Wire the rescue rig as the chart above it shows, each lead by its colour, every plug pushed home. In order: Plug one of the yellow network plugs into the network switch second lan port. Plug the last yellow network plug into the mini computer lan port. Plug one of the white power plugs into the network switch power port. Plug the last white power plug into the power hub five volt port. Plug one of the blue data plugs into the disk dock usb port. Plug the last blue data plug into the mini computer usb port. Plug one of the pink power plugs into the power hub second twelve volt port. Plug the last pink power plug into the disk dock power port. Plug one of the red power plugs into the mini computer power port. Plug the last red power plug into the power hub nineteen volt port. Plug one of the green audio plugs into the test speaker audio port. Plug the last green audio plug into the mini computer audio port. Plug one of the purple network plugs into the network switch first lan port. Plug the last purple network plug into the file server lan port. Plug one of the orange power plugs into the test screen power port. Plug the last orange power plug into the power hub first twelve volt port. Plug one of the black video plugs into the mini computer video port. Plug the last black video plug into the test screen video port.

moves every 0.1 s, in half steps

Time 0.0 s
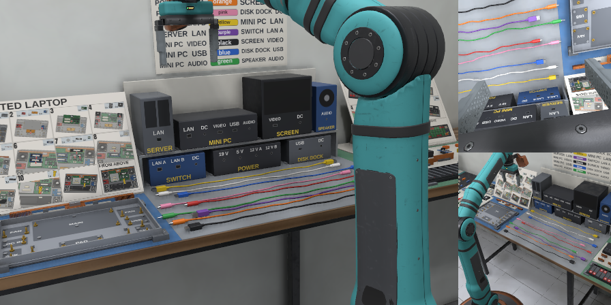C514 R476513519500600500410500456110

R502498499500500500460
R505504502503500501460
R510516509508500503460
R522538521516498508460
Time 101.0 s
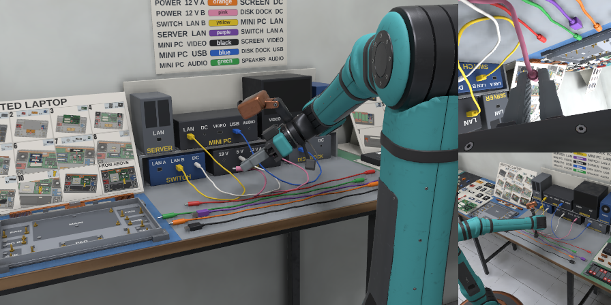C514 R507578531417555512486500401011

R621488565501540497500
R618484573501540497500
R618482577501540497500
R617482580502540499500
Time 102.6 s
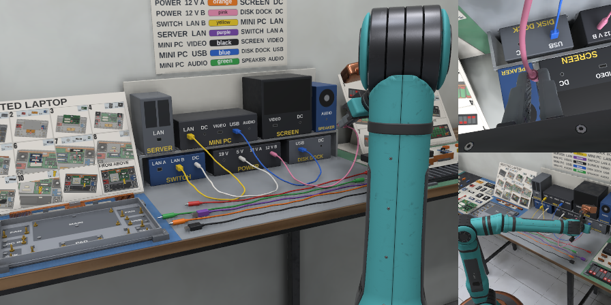C514 R581566595463556574410499456011

R510552598502518499500
R486580581
R476588573
R471582568
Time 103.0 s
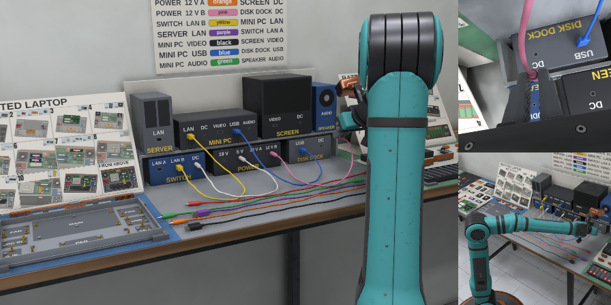C514 R579580610467556576408500461011

R471570566
R475550555
R480530541
R488512522
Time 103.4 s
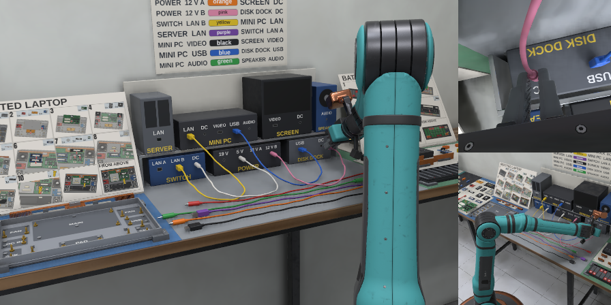C514 R575589620467556576408500461011

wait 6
R498496496
hold
hold
R498498496
R497500497
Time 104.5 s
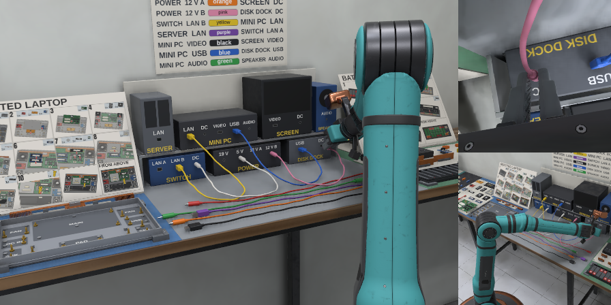C514 R575589620467556576408500461011

R496500502
R496500506
R495498509
R495498509
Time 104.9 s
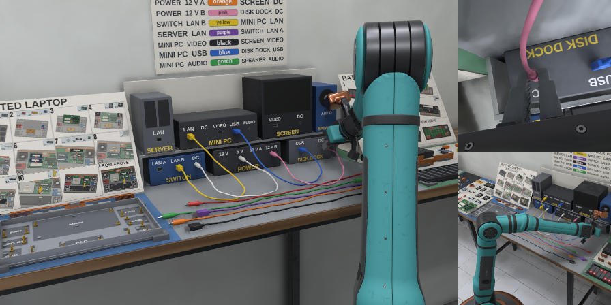C514 R574590621467556576408500461011

R493496509
R495494509
R496494506
R497494503502500499500
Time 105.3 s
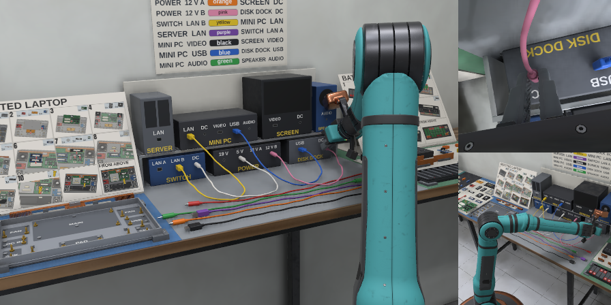C514 R574590623467556576408500461011

hold
hold
hold
R495494504
R495492509
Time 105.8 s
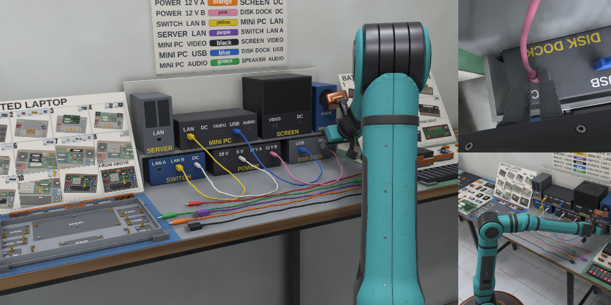C514 R573590623468556576408500461011

R492492512
R493492514505500502500
hold
hold
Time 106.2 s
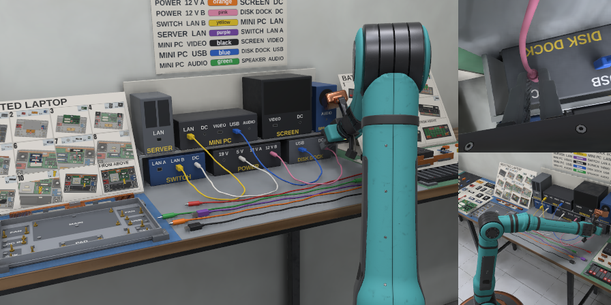C514 R573590624467556576408500461011

hold
hold
hold
R493494509
R494494511
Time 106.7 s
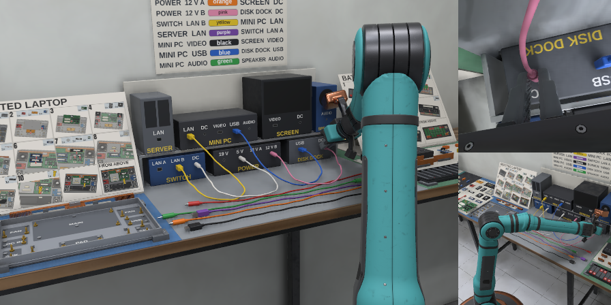C514 R573590624468556577408500461011

hold
R494494507
R497494499
R501494491502500499500
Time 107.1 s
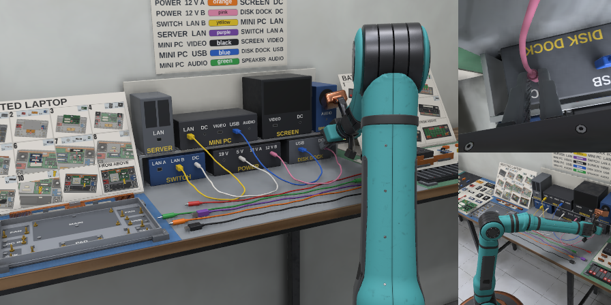C514 R573590624468555577408500461011

hold
R501494491500500500500
hold
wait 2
R496494502
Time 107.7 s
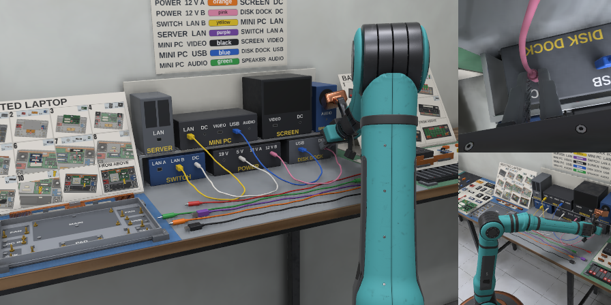C514 R573590624468555577408500461011

R491494510503498501500
R492494512
hold
R497494503503500501500
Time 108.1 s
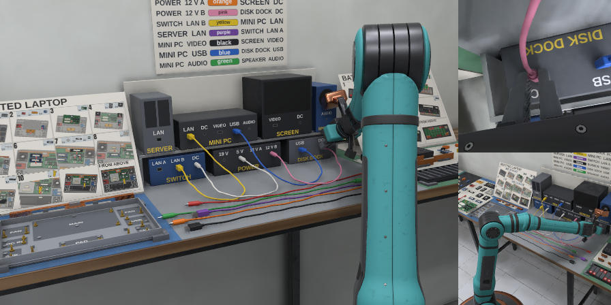C514 R573590624467556576408500461011

R500494496502502499500
R501494493
hold
hold
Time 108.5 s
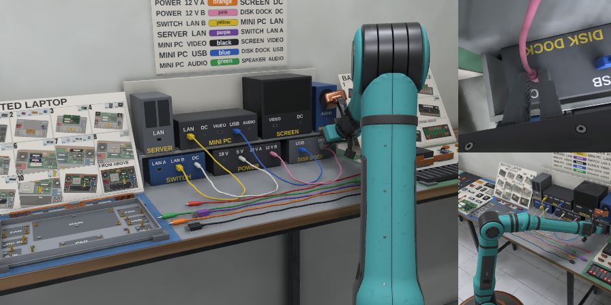C514 R573590624469556577408501462011

R498494494501498502510
hold
hold
R501496497500500500500
hold
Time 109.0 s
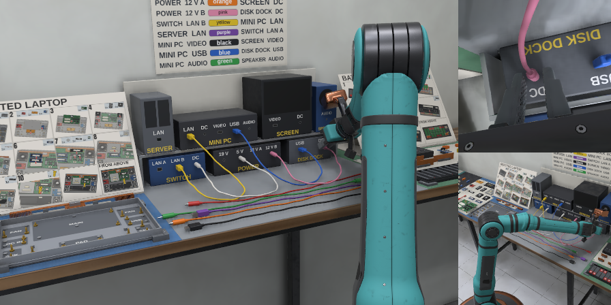C514 R573589624468555577408500461021

hold
hold
R504486488
R507472475
R516446455
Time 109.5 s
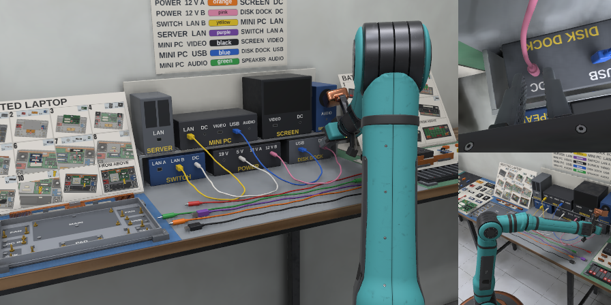C514 R574587622468555577408500461021

R522426437
R529410423
R530404414500500500486
R521408407500494500500
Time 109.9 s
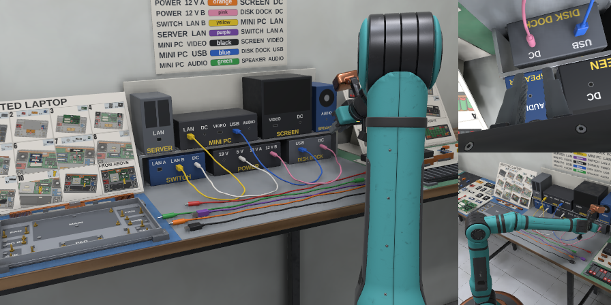C514 R579571608467555577408500461008

R499418403499488498500
R461448404497476499500
R421480407497466499500
R395506411497458499500
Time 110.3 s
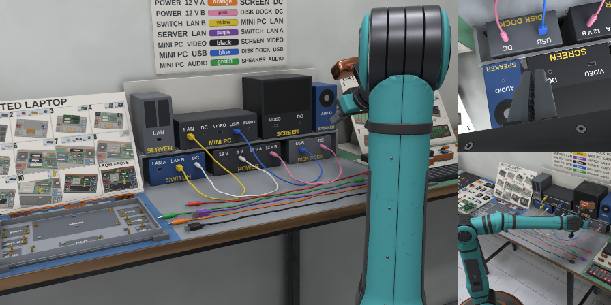C514 R572563592457556570415500448003

R385514413497454499500
R383514414497452499500
R382516416497452499500
R379514420497454499500
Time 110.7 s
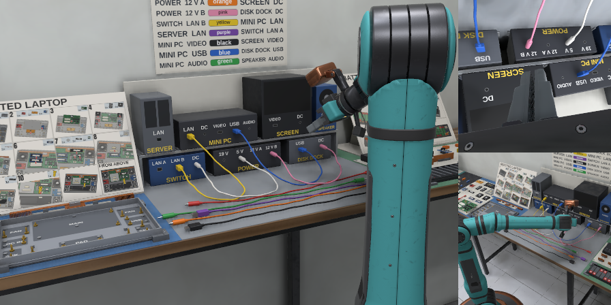C514 R551566577440558555433501426003

R378514422497454499500
R377512425497454499500
R377512425497454499500
R375512428497456499500
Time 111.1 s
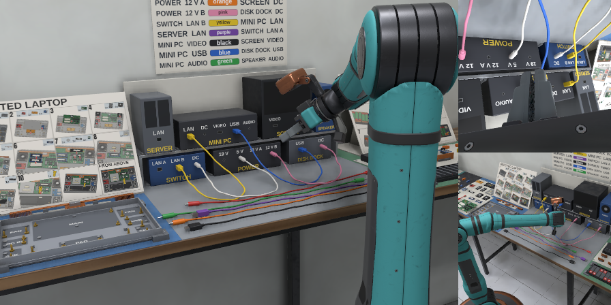C514 R530569563428559536455501411003

R377510427499456498500
R377510427499454498500
R377512427499454498500
R377512427497456499500
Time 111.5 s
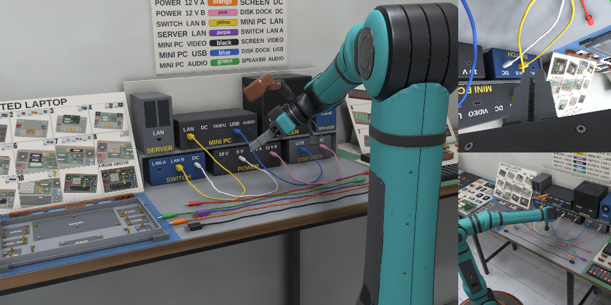C514 R509571550422561516481501402003

R380512428497456499500
R380510428499456498500
R381514430499456498500
R389526433499458498500
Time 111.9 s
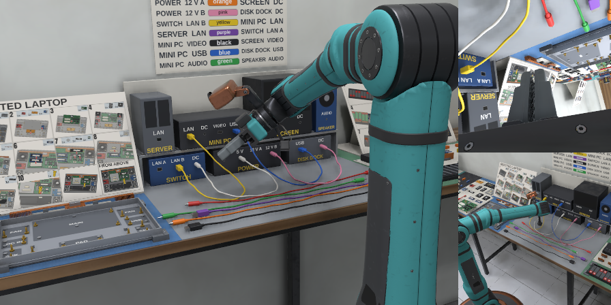C514 R488574538422563495507500400003

R400544439499462498500
R428570456500472500500
R457586474500482500500
R483580490500490500500
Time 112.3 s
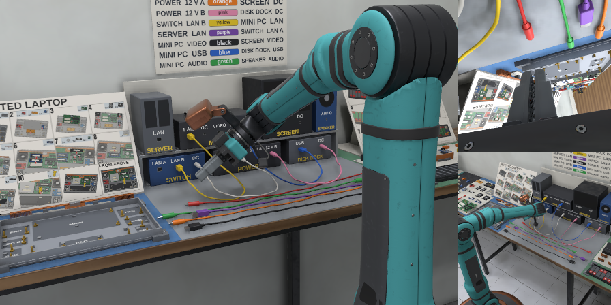C514 R476586530425563482523500403003

R494560496500494500517
R498532496
hold
hold
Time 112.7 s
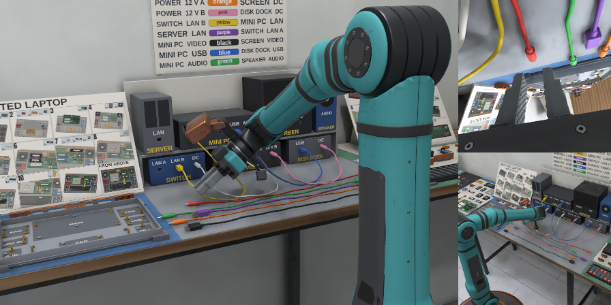C514 R476592530425563481525500403020

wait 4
R502498499
hold
hold
hold
R499504498500502504500
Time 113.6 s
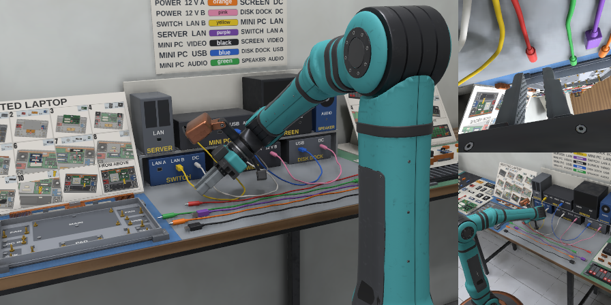C514 R476593530425563481525500403020

R497510497497506510500
R494520496496508512500
R491526495497508514500
R490528496
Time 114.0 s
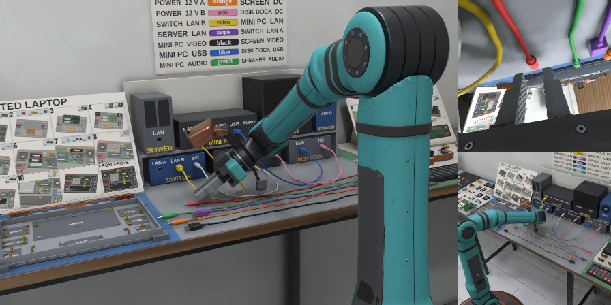C514 R475596530420557483521500402020

R490528496
R492516497499500503500
R497506497
hold
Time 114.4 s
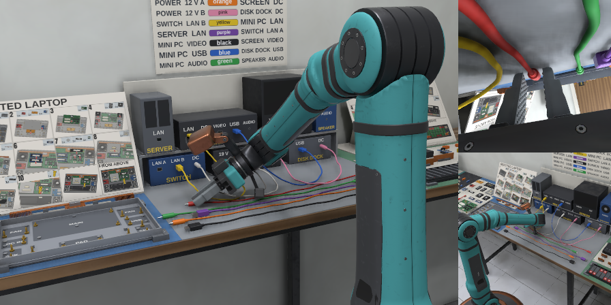C514 R473600530418555483520500402020

R501498497500500500480
hold
hold
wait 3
R500482500
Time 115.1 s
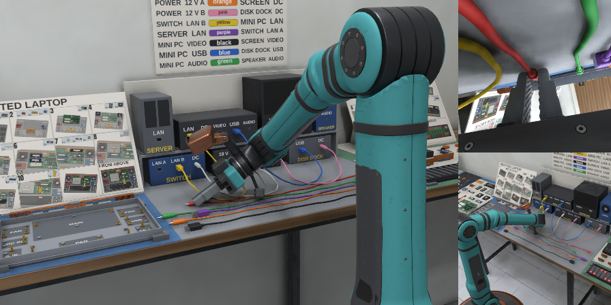C514 R473600530419555483520500402010

R500464500
R501430497
R502404499502502499500
R505390507502512499500
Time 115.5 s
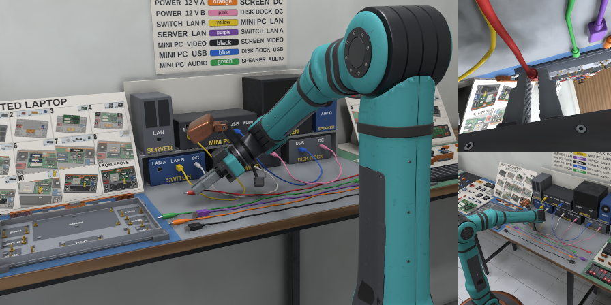C514 R473590530419556483520500402010

R508396519500522500500
R512424530501534502500
R517452536501542502500
R518472540501548502500
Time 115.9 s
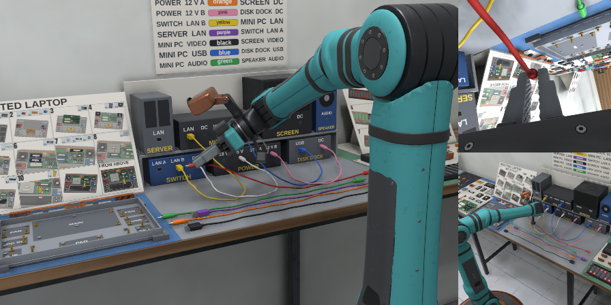C514 R475575534417556498503500400010

R518478540500548500500
R518480540502548499500
R518480540502548499500
R520478539502550499500
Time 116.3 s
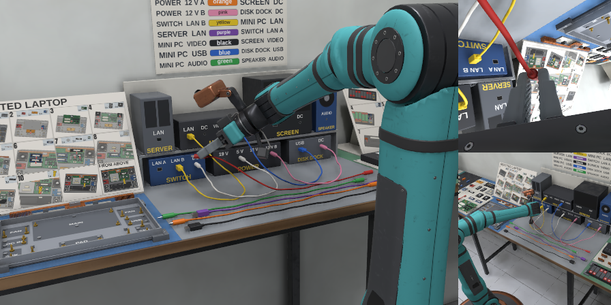C514 R478572542420556522474500404010

R521478541502550499500
R521480541502548499500
R518480540502548499500
R518480540502548499500
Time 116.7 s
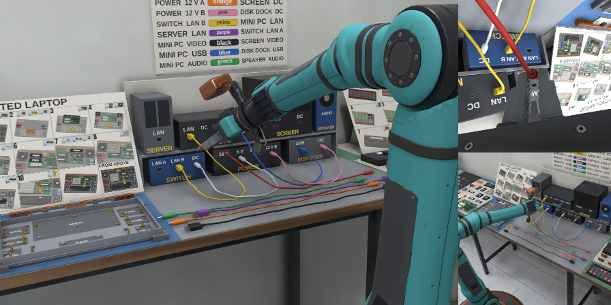C514 R482568550432556547443500418010

R520480539502548499500
R521478541500548500500
R520478539500548500500
R518480538502546499500
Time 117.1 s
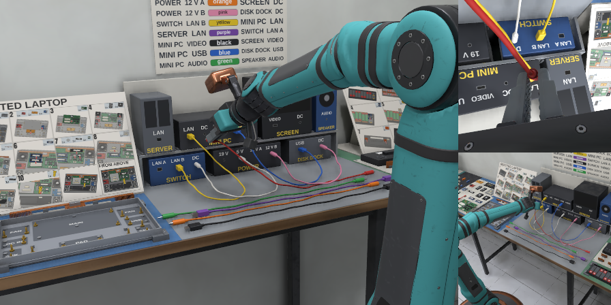C514 R485565557446556562424499435010

R517482536502542499500
R509488548502538499500
R499498567503534501500
R486512581503526501500
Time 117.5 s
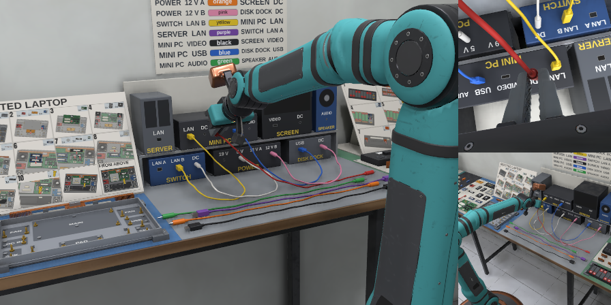C514 R487563566463556574411500455010

R478522583
R477522570500506500500
R481518553
R488510533
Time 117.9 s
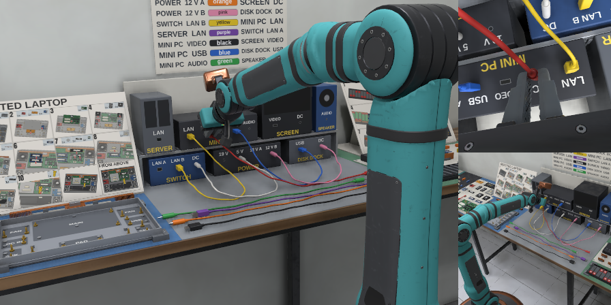C514 R483567579467556576408500461010

R495504515
hold
hold
R500496500
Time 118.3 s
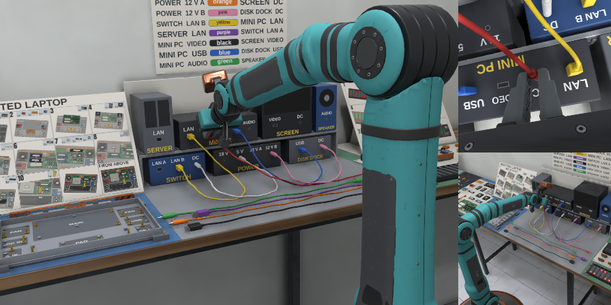C514 R482568581467556576408500461010

R499496503
R499496507
R497496510
R496496512
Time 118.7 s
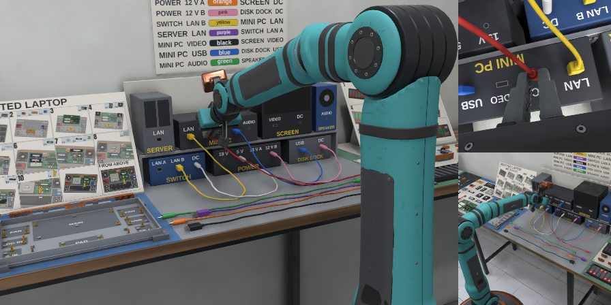C514 R481567583467556576408500461010

R495498513
R495498513
R493498516503500501500
R493498516
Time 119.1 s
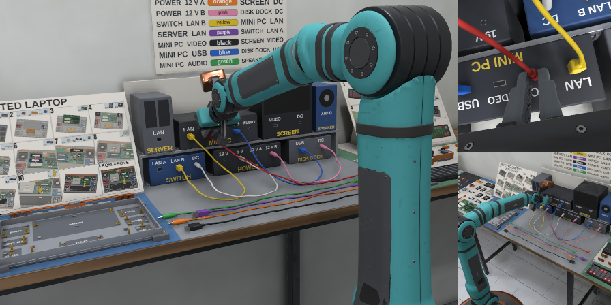C514 R480567585467556576408500461010

R495498513
hold
R497498508
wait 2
R496498510505500502500
hold
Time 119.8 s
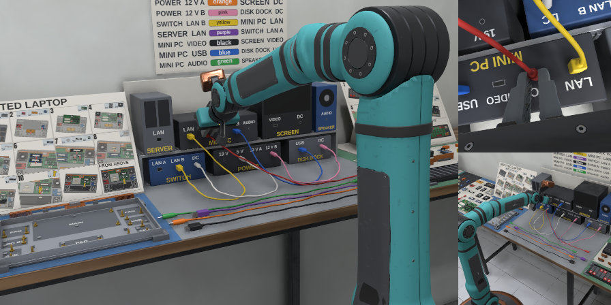C514 R480567585468556576408500461010

R495498513
R496498510
R498498505503500501500
R501498497500500500500
hold
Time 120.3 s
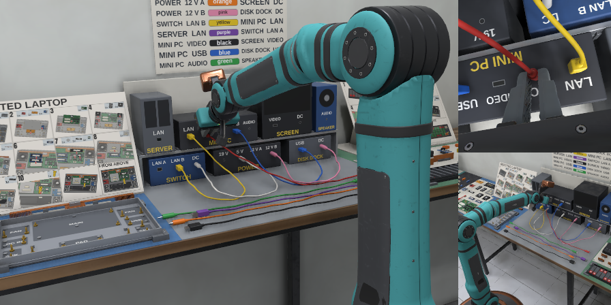C514 R480567585468556577408500461010

hold
R501498497
hold
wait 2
R501498497500500500510
